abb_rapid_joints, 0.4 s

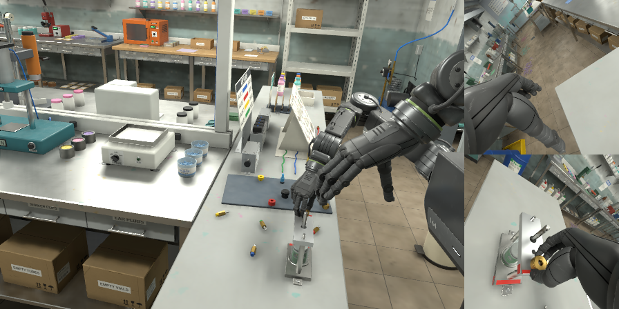R joints 120 58 -118 125 91 -45 18, 449 -137 142, -1 -1 -100, 66 75 -2, 19, tips 13 25 104, 20 57 105, 5 56 105, -8 34 52, -17 33 47. L joints 165 46 -133 84 117 -80 26, 485 300 455, 0 0 -100, -100 0 0, 81, tips 13 10 103, 18 -89 104, 3 -90 105, -11 -90 102, -24 -88 86. Torso joints 683. Base. Camera 665 770 719, 0 -91 -41, -100 -3 5
T_ROB_R: MoveAbsJ [120.3,58.2,-117.6,125.0,91.4,-45.4,18.2], vmax, fine, tool0;
T_ROB_R: g_MoveTo 18.9;
T_ROB_R: Set_thumb [12.6,24.9,104.0];
T_ROB_R: Set_index [19.6,56.5,105.2];
T_ROB_R: Set_middle [4.8,56.3,104.8];
T_ROB_R: Set_ring [-8.5,33.6,51.5];
T_ROB_R: Set_little [-17.5,33.1,46.6];
T_ROB_L: MoveAbsJ [165.2,46.0,-133.3,84.4,117.1,-80.1,26.1], vmax, fine, tool0;
T_ROB_L: g_MoveTo 80.6;
T_ROB_L: Set_thumb [12.6,10.4,103.3];
T_ROB_L: Set_index [17.7,-89.0,104.3];
T_ROB_L: Set_middle [3.3,-89.5,105.2];
T_ROB_L: Set_ring [-10.5,-90.1,102.1];
T_ROB_L: Set_little [-23.7,-87.9,85.7];
Set_torso [683.1];
Set_base [0.0,0.0,0.0];

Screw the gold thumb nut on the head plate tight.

T_ROB_R: MoveAbsJ [123.8,44.1,-118.4,132.8,67.3,-74.4,99.7], vmax, fine, tool0;
T_ROB_R: g_MoveTo 3.9;
T_ROB_R: Set_thumb [14.3,34.7,101.2];
T_ROB_R: Set_index [18.8,51.2,103.9];
T_ROB_R: Set_middle [4.6,51.1,103.3];
T_ROB_R: Set_ring [-8.5,33.6,49.9];
T_ROB_R: Set_little [-17.6,33.1,44.3];
T_ROB_L: MoveAbsJ [165.2,46.1,-133.3,84.6,117.0,-80.0,26.2], vmax, fine, tool0;
Set_base [0.1,-0.1,0.0];
